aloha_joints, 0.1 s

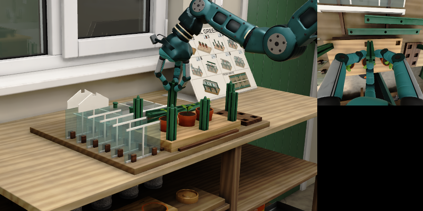R joints 37 38 73 24 -80 121, 551 -331 1057, 4 -24 -97, -94 -32 4, 17, tips 0 -17 152, 17 10 152, -12 7 152. Torso joints 832. Base. Camera 534 1150 1380, 4 -97 -25, -100 -5 3
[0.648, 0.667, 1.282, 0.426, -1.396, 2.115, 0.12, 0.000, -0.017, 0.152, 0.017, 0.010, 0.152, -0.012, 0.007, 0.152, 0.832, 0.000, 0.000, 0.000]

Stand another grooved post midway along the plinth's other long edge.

[0.628, 0.659, 1.270, 0.417, -1.370, 2.124, 0.01, 0.000, -0.008, 0.148, 0.006, 0.001, 0.146, -0.005, 0.003, 0.147, 0.832, 0.000, 0.000, 0.000]
